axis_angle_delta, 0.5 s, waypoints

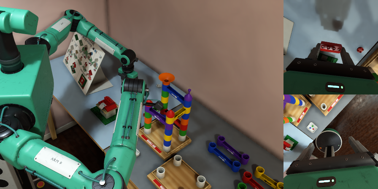R 484 -129 368, 0 0 -100, 0 -100 0, 110. L 487 457 105, 0 0 -100, 73 -68 0, 62. Base. Camera 436 -921 1234, 7 75 -65, 100 -8 2

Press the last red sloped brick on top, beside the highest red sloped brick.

right position: 0.0 0.0 0.0; rotation: 0.73 -0.68 0.06 0.1
left position: -10.2 -9.1 4.7; rotation: 0.00 0.03 -1.00 8.3; gripper: 5.2
base: 0.0 0.0 0.0
